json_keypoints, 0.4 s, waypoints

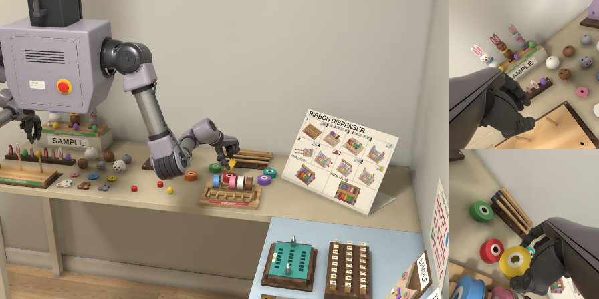R 419 -454 900, 5 -35 -93, 98 -16 12, 31, tips 14 14 125, 23 76 125, 5 44 63, -12 42 56, -28 39 51. L 313 323 975, 0 0 -100, -100 0 0, 20, tips 15 -30 125, 22 -65 126, 5 -64 125, -11 -40 67, -27 -37 59. Base. Camera -1583 -865 1849, 90 19 -40, 21 -98 0
{"right": {"points": [412.7, -411.4, 1012.1, 394.3, -449.7, 897.1, 444.3, -457.8, 903.0], "thumb": [13.7, 14.3, 124.5], "index": [23.1, 76.2, 125.5], "middle": [5.0, 44.4, 63.1], "ring": [-11.7, 42.2, 56.1], "little": [-27.6, 39.3, 51.1]}, "left": {"points": [312.5, 323.5, 1094.8, 292.5, 323.5, 974.8, 332.5, 323.5, 974.8], "thumb": [15.2, -29.5, 124.6], "index": [22.0, -64.6, 125.6], "middle": [5.0, -64.4, 125.2], "ring": [-11.3, -39.9, 66.5], "little": [-27.0, -37.4, 59.4]}, "base": [0.0, 0.0, 0.000]}

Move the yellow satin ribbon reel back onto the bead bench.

{"right": {"points": [441.3, -453.0, 1005.9, 434.6, -457.7, 884.8, 469.3, -467.1, 888.6], "thumb": [20.1, 49.6, 115.4], "index": [20.2, 41.6, 113.6], "middle": [5.0, 44.9, 62.8], "ring": [-11.6, 42.7, 55.6], "little": [-27.4, 39.8, 50.7]}, "left": {"points": [312.5, 323.4, 1094.8, 292.5, 323.3, 974.8, 332.6, 323.3, 974.8], "thumb": [15.3, -29.4, 124.6], "index": [22.1, -64.0, 125.8], "middle": [5.0, -64.0, 125.4], "ring": [-11.3, -40.7, 66.1], "little": [-26.7, -37.5, 59.3]}, "base": [-0.1, -0.1, 0.000]}
